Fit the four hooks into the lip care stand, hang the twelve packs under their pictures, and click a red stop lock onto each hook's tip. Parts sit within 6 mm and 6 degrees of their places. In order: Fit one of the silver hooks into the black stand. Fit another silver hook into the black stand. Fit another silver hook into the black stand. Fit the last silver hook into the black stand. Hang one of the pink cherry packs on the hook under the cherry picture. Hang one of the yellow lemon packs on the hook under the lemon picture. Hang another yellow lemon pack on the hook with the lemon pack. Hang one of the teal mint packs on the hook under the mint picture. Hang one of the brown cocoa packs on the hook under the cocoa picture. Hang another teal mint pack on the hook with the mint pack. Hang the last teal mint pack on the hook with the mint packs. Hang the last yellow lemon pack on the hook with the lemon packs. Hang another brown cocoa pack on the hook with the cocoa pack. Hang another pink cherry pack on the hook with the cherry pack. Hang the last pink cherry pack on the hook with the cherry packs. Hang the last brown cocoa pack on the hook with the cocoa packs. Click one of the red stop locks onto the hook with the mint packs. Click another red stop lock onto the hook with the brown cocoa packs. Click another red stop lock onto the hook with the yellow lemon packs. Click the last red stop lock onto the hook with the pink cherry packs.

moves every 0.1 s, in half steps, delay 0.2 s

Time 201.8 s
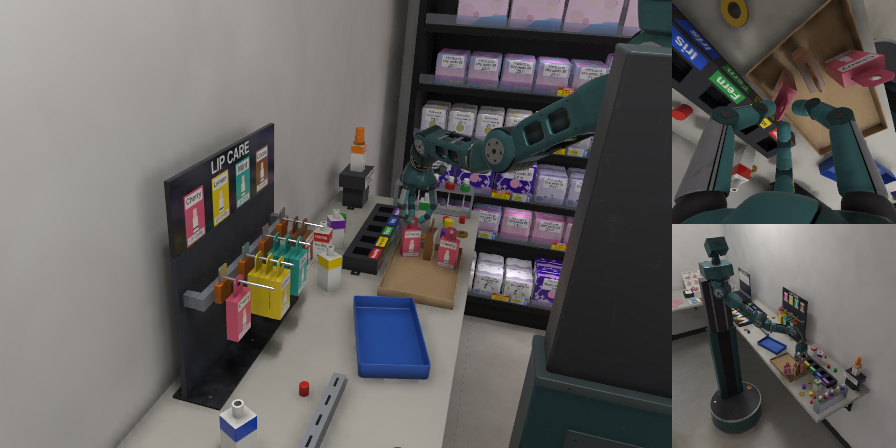C524 R561646588500600500513500401024t500480653i517510653m483510653e594575514

Rt500506500i495497500m505497500
R501500498t500506500i495497500m505497500
Rt500506500i495497500m505497500
Rt500506500i495497500m505497500
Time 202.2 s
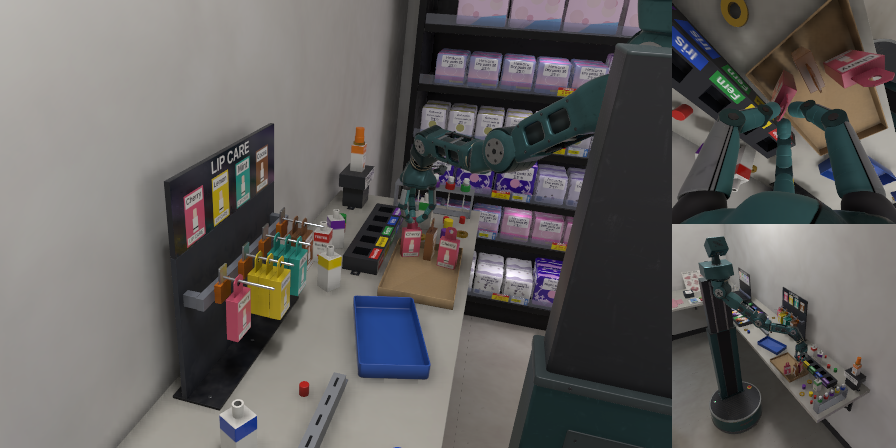C524 R561646588500600500513500401010t500488653i512507653m488507653e594575514

Rt500501499i494497499m501499499
Rt500504497i496498497m505497497
Rt500508496i493496495m508495495
Rt500512494i491494493m511493493
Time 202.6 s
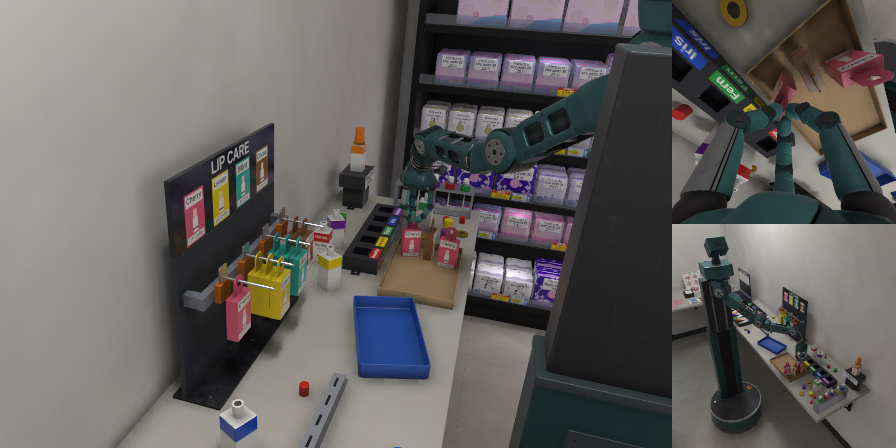C524 R561646588500600500513500401004t500489653i507504653m491505653e594575514

Rm509494494
Rt500510495
Ri492495495m508495495
hold
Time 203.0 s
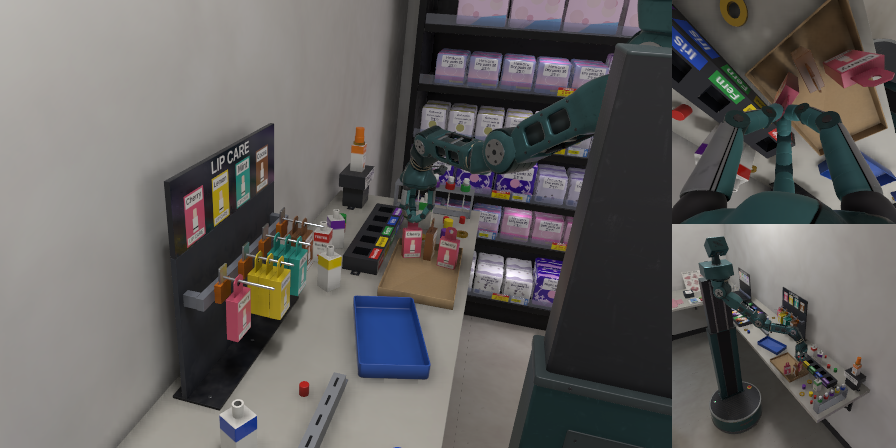C524 R561646588500600500513500401000t500490653i506504651m493504651e594575514

Rm507494496
R500496500i493494496m507494496
R500488500t500511495i493494496m507494496
R500476500i493494495m507494495
